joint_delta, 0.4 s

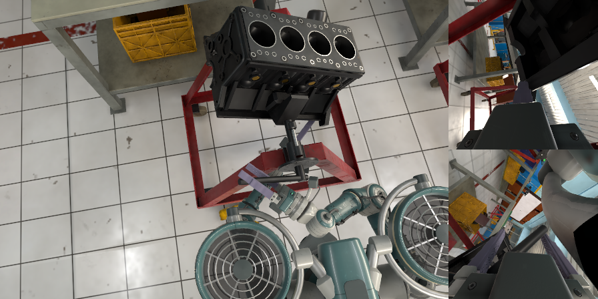R joints 89 -8 -58 103 14 -69 -61, 369 197 786, 71 70 8, -38 29 88, 80. L joints 68 14 -86 58 66 28 97, 557 -64 562, 64 -72 27, -18 20 96, 0. Torso joints 23. Camera 160 241 1690, 30 1 -96, -16 -98 -6

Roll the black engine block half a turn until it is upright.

R510515500501532506473500 L498493501492499503497500
